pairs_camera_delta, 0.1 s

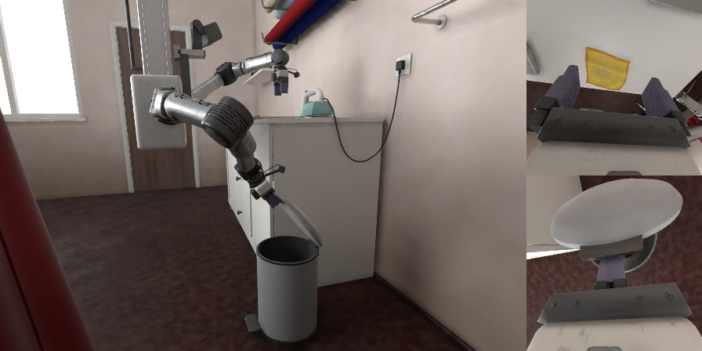R 42 105 1027, 57 77 29, 25 18 -95, 0. L 93 -441 1420, 2 98 19, 26 17 -95, 94. Camera 834, -2 -98 -19

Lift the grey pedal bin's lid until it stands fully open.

R: position x=+42 y=-35 z=+5 rotation rx=-1.1 ry=-0.6 rz=+3.4 grip=+1 | L: position x=+0 y=+0 z=+0
